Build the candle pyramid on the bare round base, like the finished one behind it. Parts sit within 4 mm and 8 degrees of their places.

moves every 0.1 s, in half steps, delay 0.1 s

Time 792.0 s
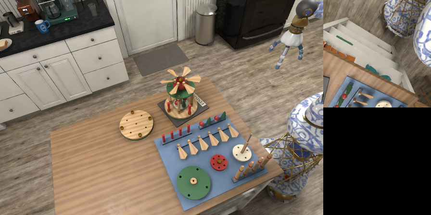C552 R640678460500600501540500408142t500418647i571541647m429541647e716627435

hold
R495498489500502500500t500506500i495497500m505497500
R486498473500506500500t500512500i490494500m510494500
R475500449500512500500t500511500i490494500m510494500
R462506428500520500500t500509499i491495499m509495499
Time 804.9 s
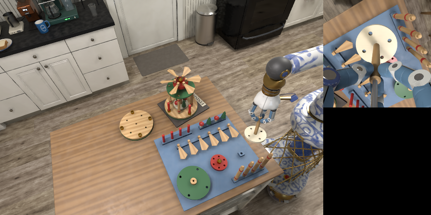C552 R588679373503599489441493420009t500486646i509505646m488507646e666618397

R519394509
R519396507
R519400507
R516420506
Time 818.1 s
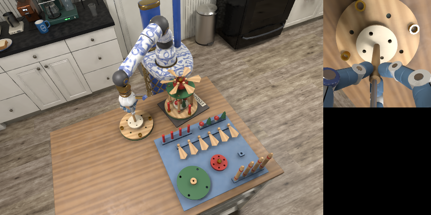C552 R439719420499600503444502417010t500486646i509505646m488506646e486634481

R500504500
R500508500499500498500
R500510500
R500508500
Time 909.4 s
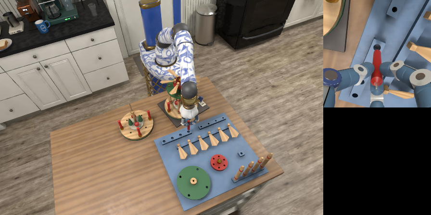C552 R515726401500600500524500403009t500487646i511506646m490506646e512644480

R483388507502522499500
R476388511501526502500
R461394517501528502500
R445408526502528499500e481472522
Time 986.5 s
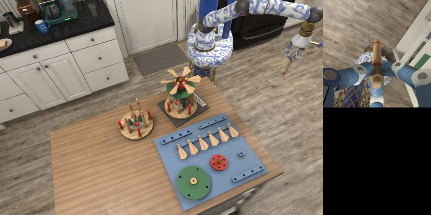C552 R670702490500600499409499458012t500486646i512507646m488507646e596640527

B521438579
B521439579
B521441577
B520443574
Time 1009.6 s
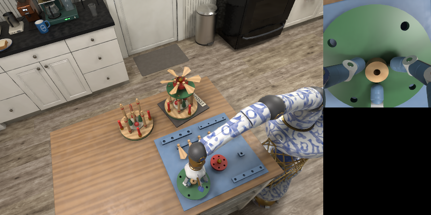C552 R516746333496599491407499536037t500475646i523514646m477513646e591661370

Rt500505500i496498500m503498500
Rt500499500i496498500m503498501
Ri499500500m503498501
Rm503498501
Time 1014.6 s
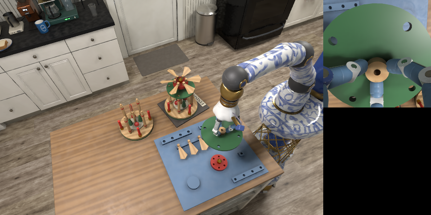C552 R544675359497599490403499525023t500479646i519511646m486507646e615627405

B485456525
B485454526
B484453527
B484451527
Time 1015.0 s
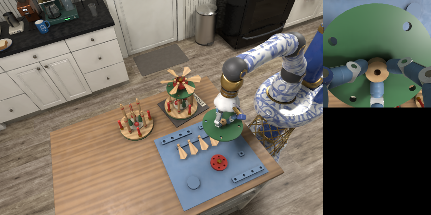C552 R546675369498599490402499517023t500479646i519511646m486508646e613627420

B484450528
B483449528
B483448529
R502498499 B482446530
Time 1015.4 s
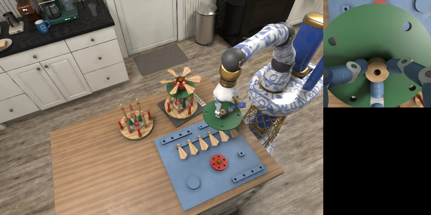C552 R547675381499599490400500509023t500479646i519511646m486508646e611627438

B482446530
B482446530
B482446530
B482446530
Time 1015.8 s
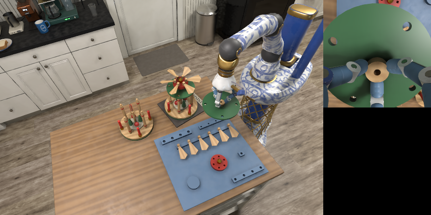C552 R548675394499599490400499500023t500479646i519511646m486508646e606627456

B483446530
B483446531
B482446530
B482447529
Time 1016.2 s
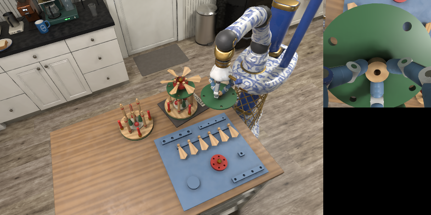C552 R548675407500599490400500491023t500479646i519511646m486508646e600627474

B483449529
B484450528
B484451527
B484452527
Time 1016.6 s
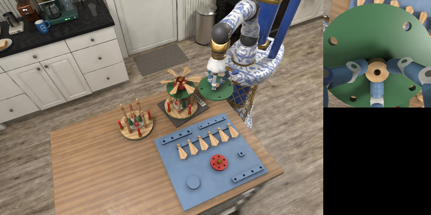C552 R546675419501599490402499482023t500479646i519511646m486508646e592627491

B485454526
B486456524
B486458523
B486460522
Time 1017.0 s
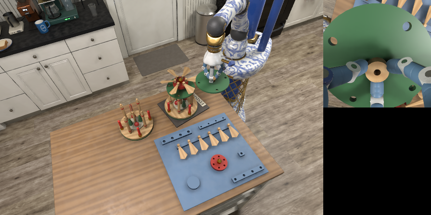C552 R544675430502599490403499475023t500479646i519511646m486508646e584627505

B487463521
B488466520
B489468518
B490470517
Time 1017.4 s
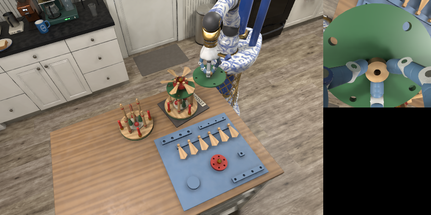C552 R541675440503599490405500468023t500479646i519511646m486508646e575627518

B491473515
B492476513
B493479511
B494482510
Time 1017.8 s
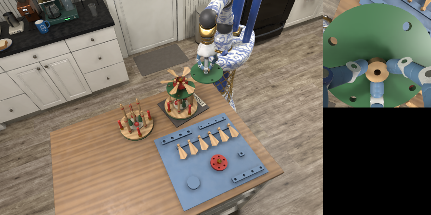C552 R539675445503599490407500465023t500479646i519511646m486508646e571627524

B495486509
B496489507
B497492504
B498495502
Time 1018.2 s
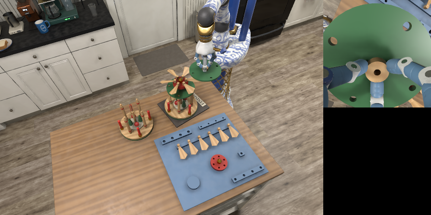C552 R538675448503599490407500462023t500479646i519511646m486508646e568627528

B499497502
B501494507
B504486517
B508476529
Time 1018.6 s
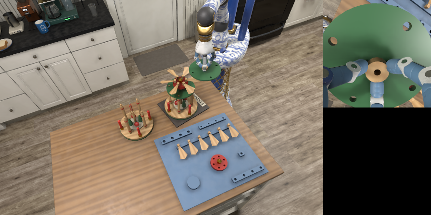C552 R538675449503599490408499461023t500479646i519511646m486508646e566627529

B510467541
B513459551
Ri486493493 B515453559
B518447566
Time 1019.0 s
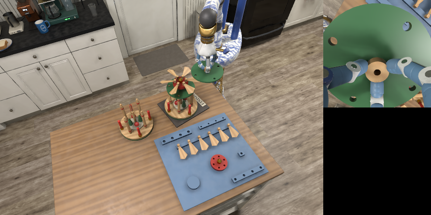C552 R541674445505599491414499449023t500479646i519511646m486508646e557627527

B520442572
B521439577
B522437579
B522437579
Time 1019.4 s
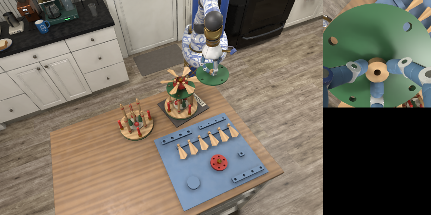C552 R546675439506599492425500434023t500479646i518511646m486508646e548627524

B521438578
B520441574
B519444569
B517450562
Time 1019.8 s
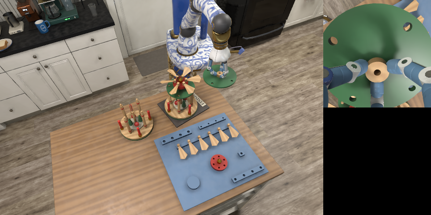C552 R555675434508599494443500418023t500479646i518511646m486508646e537627517

B514456555
B511464546
B508472535
B506481523
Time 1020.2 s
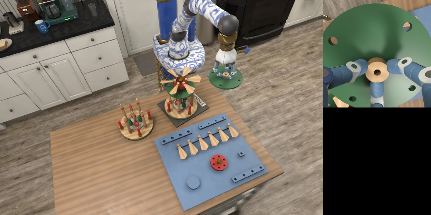C552 R561675432509599495457500410023t500479646i518511646m486508646e530627510

B503491511
hold
hold
hold
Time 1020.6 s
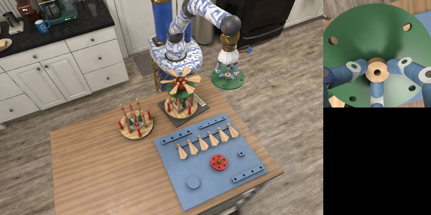C552 R563675431509599496461500408023t500479646i518511646m486508646e528627508

hold
R481496499500504500500
R458494498500510500500
R425496492502518499500
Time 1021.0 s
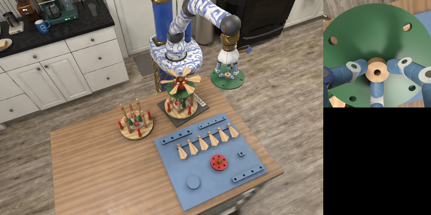C552 R562675431509599496460500408023t500479646i518511646m486508646e527627509

R401500489502526501500
R390504488502534501500
R389506490502536501500
R393506491501538504500
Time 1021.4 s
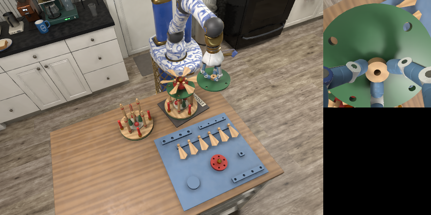C552 R542675429508600495444501417023t500479646i518511646m486508646e520624511

R399506490501538504500
R404506490501536502500
R405508490501536502500m514496493
R408508491501538502500
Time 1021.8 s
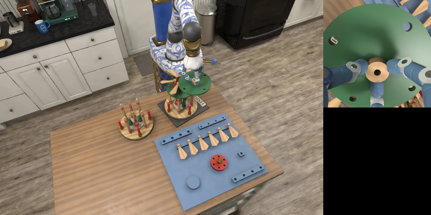C552 R520676428506600494423501436023t500479646i518511646m486508646e514622512

R412506492501538502500
R412506492501536502500
R412508492501536502500
R410510491501538502500
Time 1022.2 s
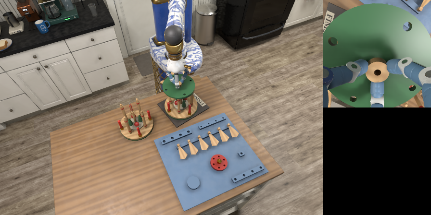C552 R501678426503600494409500459023t500479646i519511646m486508646e510623510

R410510491501538502500
R410510491500536500500
R408512491498536501500
R404514492499536502500
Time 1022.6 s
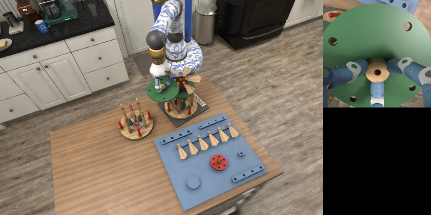C552 R481680424501600494401500486023t500479646i519511646m486508646e504626506

R402514491499536502500
R397518488498538501500
R393524489498536501500
R395532491498532501500
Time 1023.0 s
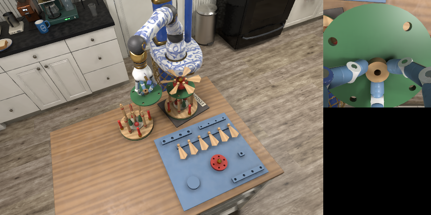C552 R460684423499600493401500514023t500479646i519511646m486508646e496632500

R404538490499528502500
R433538492499520502500
R465532495498512501500
R487518499
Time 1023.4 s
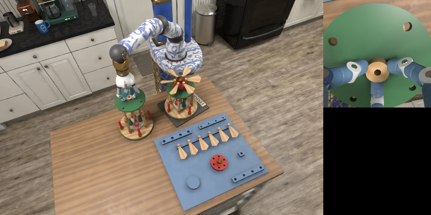C552 R439693421497600493406499535023t500479646i519511646m486508646e485642493

hold
hold
hold
hold
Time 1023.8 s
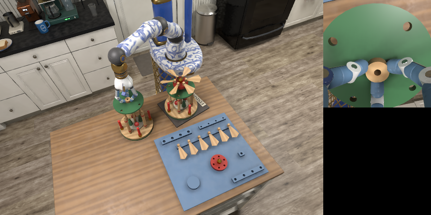C552 R438694421497600492407499536023t500479646i519511646m486508646e485642493

hold
R501500502
R502504501499502502500
R504508501
R502510501500502500500
R500510500
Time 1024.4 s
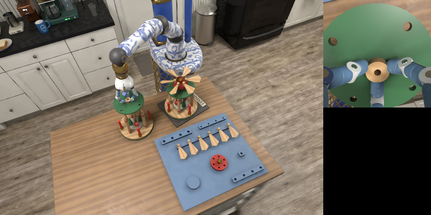C552 R439695421495600492407499536023t500479646i519511646m486508646e486640494

R500510500
R502510499
R500510500
R498510501
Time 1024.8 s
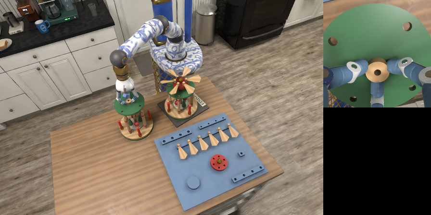C552 R439698421496600492407499537023t500479646i519511646m486508646e487640494

R500510500
R500510500
R500510500
R499510502
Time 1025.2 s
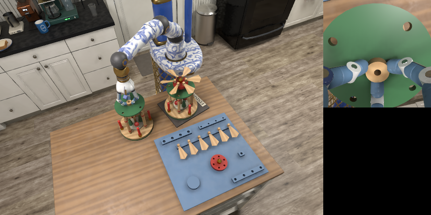C552 R439700421496600492407499537023t500479646i519511646m486508646e487641494

R501510502
R500510500
R498510501
R499510502
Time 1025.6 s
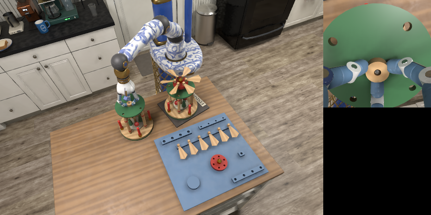C552 R439703421496600492407499537023t500479646i519511646m486508646e487640494

R501510502
R500508500
R500510500
R500510500
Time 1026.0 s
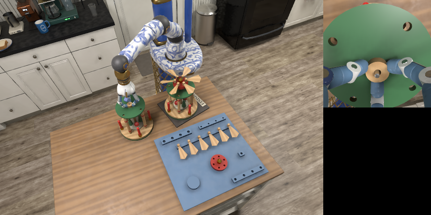C552 R439705421496600492407499537023t500479646i519511646m486508646e487640494

R500510500
R500510500
R500510500
R500510500
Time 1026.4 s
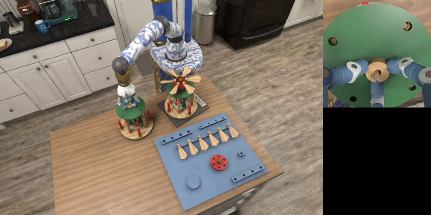C552 R439707421496600492407499537023t500479646i519511646m486508646e487641493

R500510500
R501506502
R501502502
hold
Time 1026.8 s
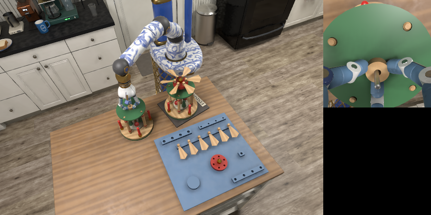C552 R439709421496600492407499537023t500479646i519511646m486508646e488641493

hold
Rt500504498i492496497m507498497
R500498500t500500501i499500500m500500501
Rt500499500i501500500m499500500
R500494500t500499500i501501500m499501500
R500482500t500498499i501501499m498501499
